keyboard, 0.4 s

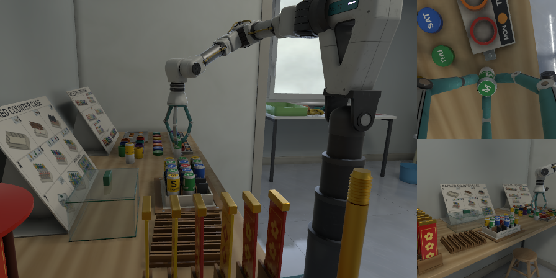R -122 276 1216, 0 100 0, 83 0 -56, 30, tips 0 -21 199, 19 11 200, -19 11 200. Base. Camera 349, 0 21 98, 100 -2 0

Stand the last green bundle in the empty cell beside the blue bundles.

> d2 r65 s8 x18 thumb 0 11 -5 index -21 -12 -8 middle 19 -12 -7
